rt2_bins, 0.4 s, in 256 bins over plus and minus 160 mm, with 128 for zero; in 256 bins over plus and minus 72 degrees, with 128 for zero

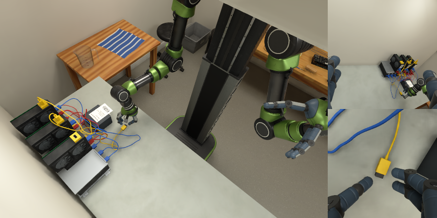R 462 -244 909, 24 -12 -96, 56 -79 24, 29, tips 0 -24 145, 12 23 146, -12 22 146. L 368 353 1466, 81 -50 -29, -40 -85 34, 126, tips 0 75 145, 12 -74 147, -12 -74 147. Base. Camera 804 247 1934, -46 -32 -83, -65 76 7

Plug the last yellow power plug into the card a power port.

0 132 127 126 133 147 106 196 128 128 128 128 128 128 128 128 128 128 128 128 128 128 128 0 128 128 128 128 128 128 128 128 128 128 128 128
